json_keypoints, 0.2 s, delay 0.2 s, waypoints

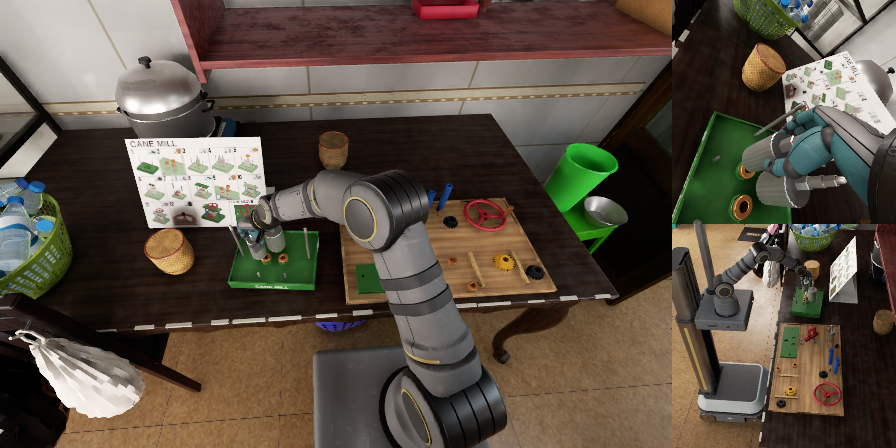R 484 345 884, 0 0 -100, 59 81 0, 35, tips 13 16 105, 18 63 105, 3 63 106. Base. Camera 15 155 1543, 61 -4 -79, -7 -100 0
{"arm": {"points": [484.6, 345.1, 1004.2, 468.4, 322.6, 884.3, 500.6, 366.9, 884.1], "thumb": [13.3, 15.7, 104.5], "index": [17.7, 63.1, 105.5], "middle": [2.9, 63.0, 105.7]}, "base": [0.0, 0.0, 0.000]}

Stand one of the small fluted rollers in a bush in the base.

{"arm": {"points": [486.7, 336.8, 1004.7, 476.0, 319.7, 884.7, 500.8, 352.1, 884.8], "thumb": [15.0, 42.7, 96.6], "index": [17.6, 44.8, 100.3], "middle": [3.6, 53.4, 103.0]}, "base": [0.8, 0.5, 0.001]}
